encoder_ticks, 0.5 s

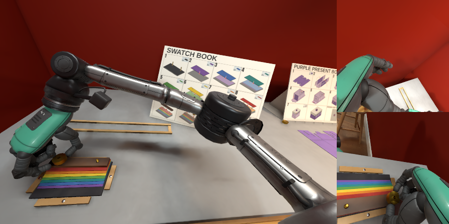R joints 111 7 -80 77 118 -81 -60, 473 132 24, 1 -1 -100, -65 76 -1, 16, tips 17 25 107, 18 68 108, 7 44 74, -10 41 65, -22 39 59. L joints 123 126 -8 129 124 -94 111, 238 328 386, 80 -48 -36, -48 -87 10, 96, tips 15 12 123, 21 -106 124, 4 -106 125, -13 -107 122, -28 -104 102. Torso joints 77. Base. Head -20 14. Camera 257 -32 308, 75 -33 -57, -32 -94 13
3310,2131,1143,2927,3393,1123,1361,16,17,25,107,18,68,108,7,44,74,-10,41,65,-22,39,59,3449,3486,1957,3516,3463,973,3306,96,15,12,123,21,-106,124,4,-106,125,-13,-107,122,-28,-104,102,77,0,0,2048,1820,2211

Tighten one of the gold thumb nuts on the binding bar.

3405,1867,1019,2564,3507,757,703,8,17,30,107,18,62,108,7,44,74,-10,41,65,-21,39,59,3448,3486,1960,3514,3464,973,3306,96,15,12,123,21,-106,124,4,-106,125,-13,-107,122,-28,-104,102,77,0,0,2048,1821,2211
